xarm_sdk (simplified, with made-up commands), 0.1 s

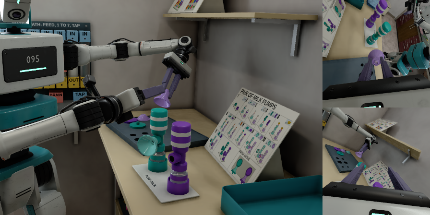R 490 114 310, 0 100 0, 86 0 50, 90. L 355 484 239, 2 -69 -72, -45 -65 62, 29. Base. Camera 999 -733 529, -46 85 -25, 87 49 3
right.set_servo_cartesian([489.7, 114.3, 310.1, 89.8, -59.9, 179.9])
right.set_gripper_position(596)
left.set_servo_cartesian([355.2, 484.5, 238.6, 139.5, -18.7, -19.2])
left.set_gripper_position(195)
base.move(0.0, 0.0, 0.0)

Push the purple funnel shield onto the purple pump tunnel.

right.set_servo_cartesian([489.9, 114.5, 309.9, 89.8, -59.9, 180.0])
right.set_gripper_position(600)
left.set_servo_cartesian([379.1, 435.9, 254.4, 131.3, -21.8, -16.3])
left.set_gripper_position(123)
